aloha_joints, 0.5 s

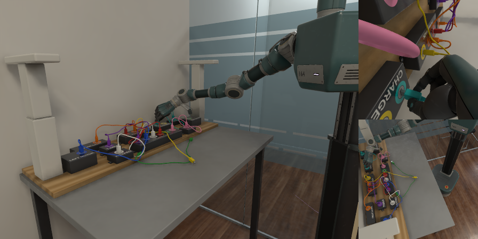R joints 38 47 -10 35 93 -47 -127, 644 -585 85, 58 -42 -70, 58 82 -1, 1, tips 17 36 124, 16 60 125, 7 45 63, -10 43 56, -22 42 51. Torso joints 752. Base. Camera 555 720 402, -3 -97 -23, -100 4 -1
[0.665, 0.818, -0.170, 0.607, 1.626, -0.829, -2.224, 0.01, 0.017, 0.036, 0.124, 0.016, 0.060, 0.125, 0.007, 0.045, 0.063, -0.010, 0.043, 0.056, -0.022, 0.042, 0.051, 0.752, 0.000, 0.000, 0.000]

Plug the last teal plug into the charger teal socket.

[0.660, 0.815, -0.156, 0.591, 1.641, -0.844, -2.261, 0.00, 0.017, 0.051, 0.118, 0.019, 0.043, 0.119, 0.007, 0.045, 0.062, -0.010, 0.043, 0.055, -0.021, 0.042, 0.051, 0.752, 0.000, 0.000, 0.000]
